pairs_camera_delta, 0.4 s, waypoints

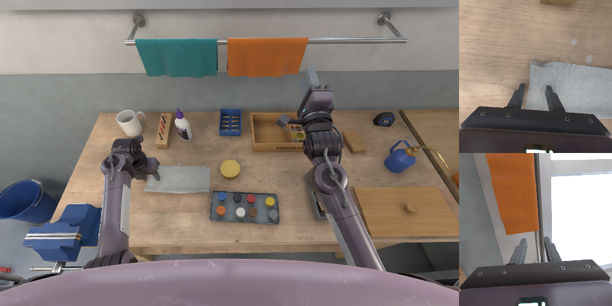R 213 -206 565, -1 -92 40, 0 -40 -92, 35. L -311 98 819, 4 53 85, 100 -3 -3, 42. Base. Head 0 56. Camera 748, 0 -56 -83

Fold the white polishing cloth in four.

R: position x=-1 y=+0 z=+0 | L: position x=+0 y=+2 z=+2 rotation rx=-0.1 ry=+0.3 rz=-0.3 grip=-11 | base forward=+0 left=+0 turn_left=+0.0
